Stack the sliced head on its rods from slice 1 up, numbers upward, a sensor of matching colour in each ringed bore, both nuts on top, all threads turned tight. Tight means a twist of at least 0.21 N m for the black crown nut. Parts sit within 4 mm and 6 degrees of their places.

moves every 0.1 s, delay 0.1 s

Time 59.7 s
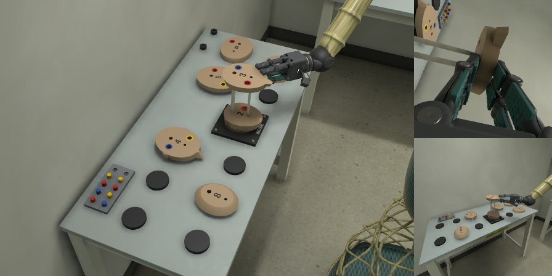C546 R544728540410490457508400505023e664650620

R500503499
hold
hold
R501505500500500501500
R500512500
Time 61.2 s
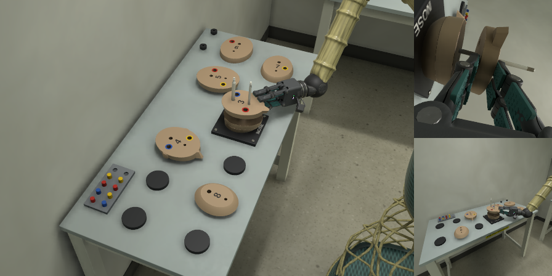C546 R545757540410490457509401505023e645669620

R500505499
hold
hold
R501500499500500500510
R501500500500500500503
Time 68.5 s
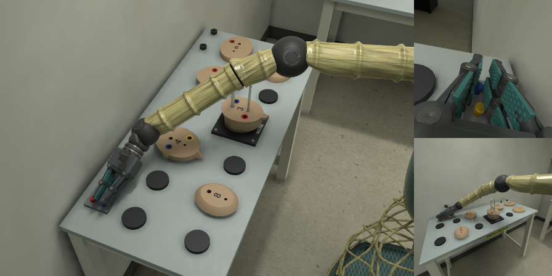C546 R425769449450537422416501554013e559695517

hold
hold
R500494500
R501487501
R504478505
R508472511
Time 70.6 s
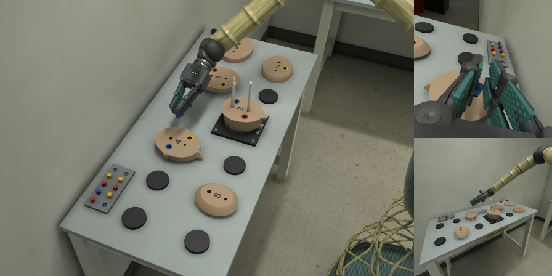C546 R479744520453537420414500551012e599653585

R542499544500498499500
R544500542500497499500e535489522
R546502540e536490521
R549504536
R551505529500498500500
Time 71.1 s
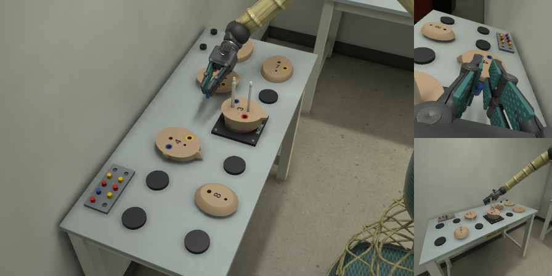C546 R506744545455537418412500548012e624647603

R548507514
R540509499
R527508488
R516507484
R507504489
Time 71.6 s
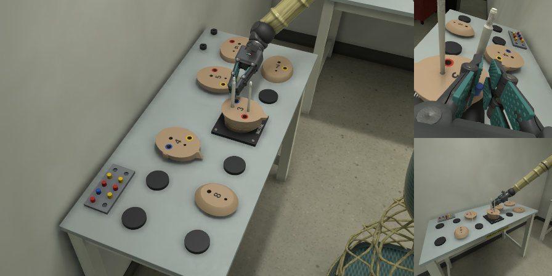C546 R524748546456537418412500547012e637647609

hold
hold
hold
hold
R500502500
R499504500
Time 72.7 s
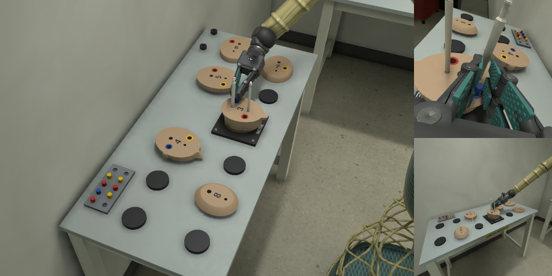C546 R525751544457537418412500547012e637649610

R500504500
R500504500
R500503499
R500502499
hold
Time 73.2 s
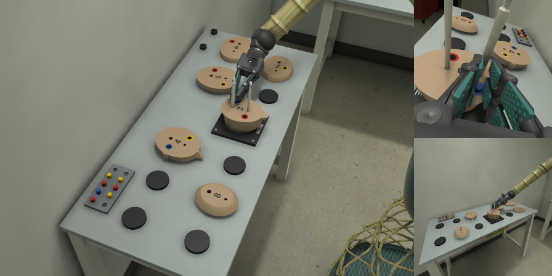C546 R525753544457537418412500547012e636650610

hold
hold
R500499499500500500510
R500499499500500500508
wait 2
R502496502
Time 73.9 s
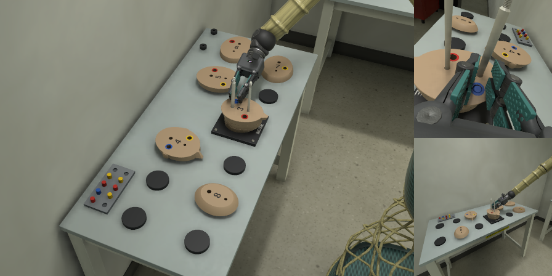C546 R525753544457537418412500547020e636650610

R504489507
R501485512
R491485514
R475486509
R458488501
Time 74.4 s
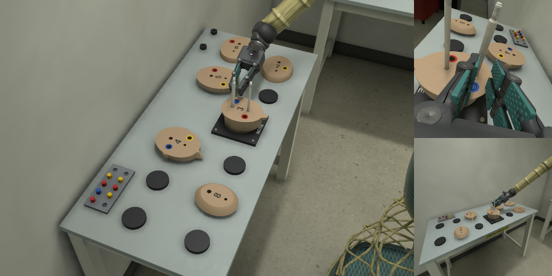C546 R524748549456537418412500547020e638647610

R448491490501501499500
R446494479501502499500
R449497470502503499500
R452501466502505499500
R454503463502506499500
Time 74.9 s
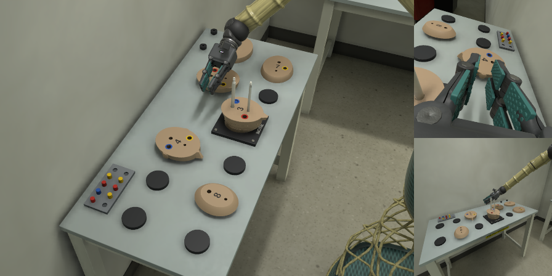C546 R495743540456539420413501549020e613647594

R455504460503505499500
R457506458503505499500
R459507457503506499500
R461508456503506499500
R461508456503506498500
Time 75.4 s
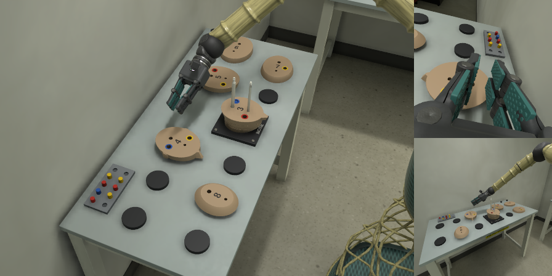C546 R471746518450544426417501556020e593650577

R462510454503506498500
R463510454503506499500
R465511454502506499500
R466511454502505499500
R466513453503505499500
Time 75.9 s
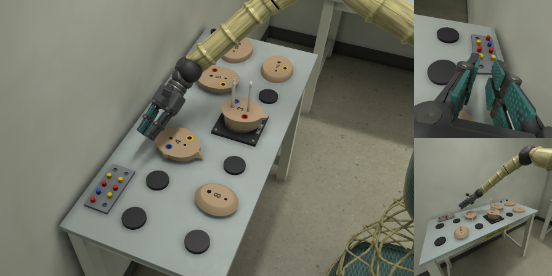C546 R453751496446549432422501563020e579655559

R467514452503505499500
R468515453502504499500
R471516456
R477516464500502500500
R485515476
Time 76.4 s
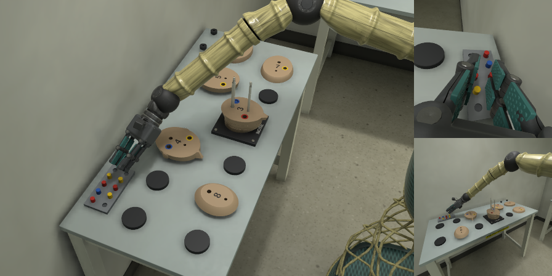C546 R435759470443553437426501567020e566664532

R492510488
R497504496
R500501499
hold
hold
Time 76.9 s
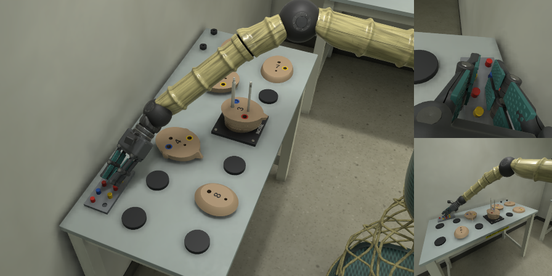C546 R430763463442553437427501568020e563671525

hold
hold
R500501500
hold
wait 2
R501505500
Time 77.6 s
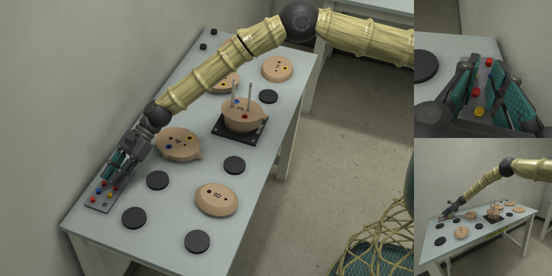C546 R430764463442553438427501568020e563671525

R501511500
R500514500
R499512500
R500507500
hold
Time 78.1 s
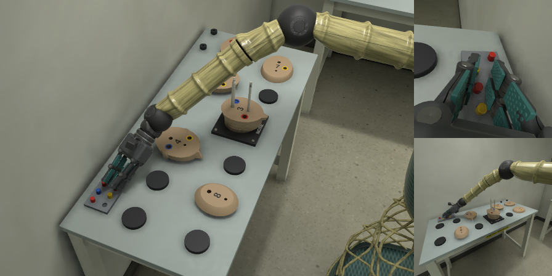C546 R430770463442553438427501568020e562676525

hold
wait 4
R500499499
hold
hold
hold
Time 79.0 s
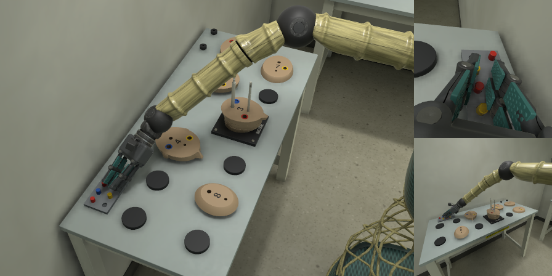C546 R430769463442553438427501568020e562675525

R500500500500500500479
hold
hold
hold
R501497500
R501491500
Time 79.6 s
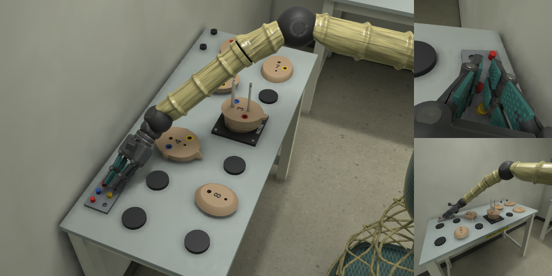C546 R430769463442553438427501568012e562675526

R500482500
R501474500
R507464502501501500500
R517456506500504500500
R523458510500508500500
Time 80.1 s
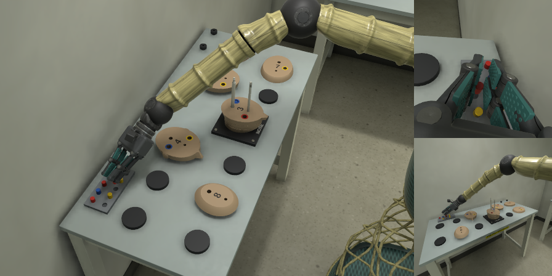C546 R431758463442553438428500569012e564665527

R526469511500512500500e522467537
R526480510500515500500e522489551
R527485510499515499500e522514565
R529487513499516499500e521528565
R530488515500517500500e519522550
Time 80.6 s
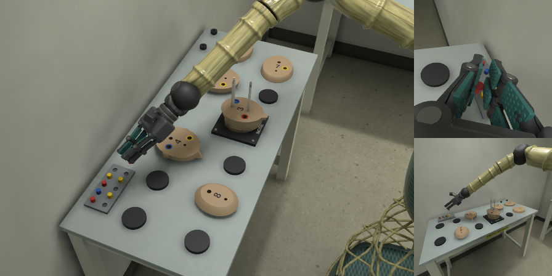C546 R446742469429553454446501584012e576655552

R532488514500519501500e517504531
R539490517500523500500e516494521
R546493521500528500500e514494517
R549496525500530500500e510494511
R549499525500531500500e505492503
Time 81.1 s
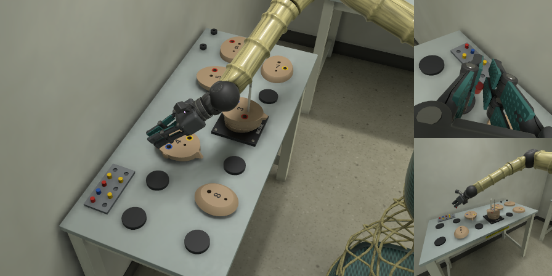C546 R467736479416553487485501599012e586658571

R549503526501530500500
R550505527501530499500
R550507529500529499500
R550508530501526499500
R548510531501518499500
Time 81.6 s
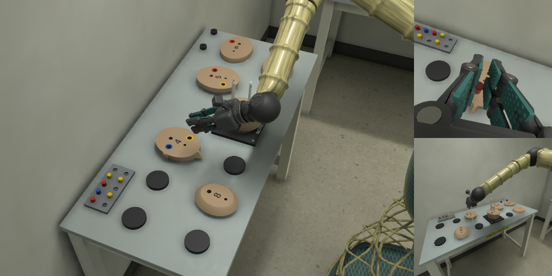C546 R498737497423553535543501590012e589655574

R546512532501510500500
R545515535
R543516535500502499500
R537516534
R530516531
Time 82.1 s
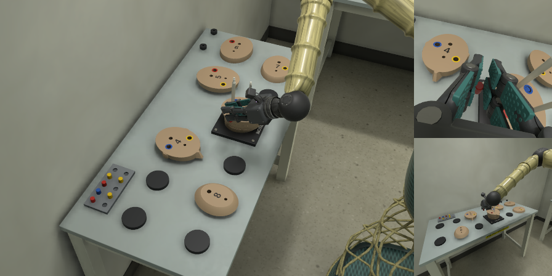C546 R521743513428553546554501584012e599657587

R521514525
R513510517
R506505508
hold
hold
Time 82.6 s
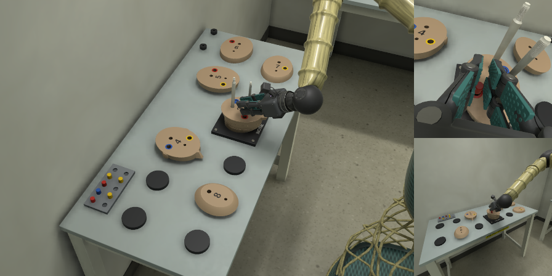C546 R532749525429553546554500584012e609660597

hold
R499502501
R499504501
R499505501
R500505500
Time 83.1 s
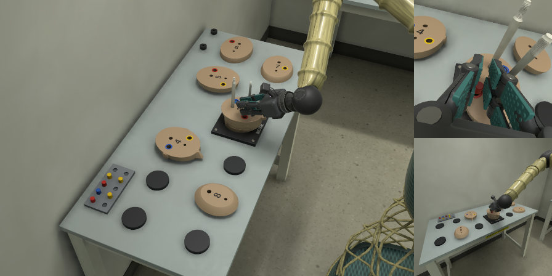C546 R531750525429553546555500584012e609661597

R500505499
R500505499
R500505500
R500505500
hold
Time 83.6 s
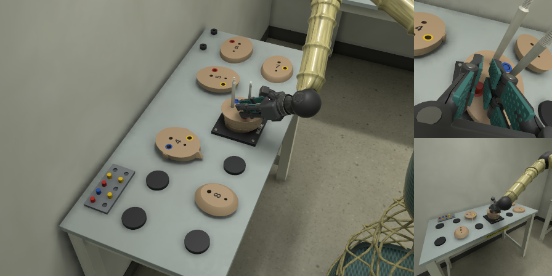C546 R531753526429553546555500584012e608663597

R500501499
hold
hold
R500500500500500500510
R500500500500500500508
